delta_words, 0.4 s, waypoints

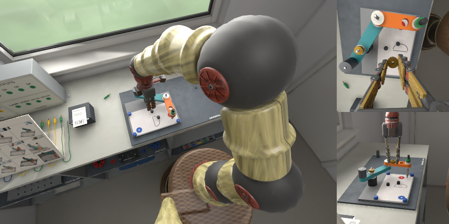R -96 695 387, -1 100 -1, 47 0 -88, 27. Camera 875, 0 90 44, 100 0 0

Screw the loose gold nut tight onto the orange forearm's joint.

R right 60 away 65 ccw 15 close 8
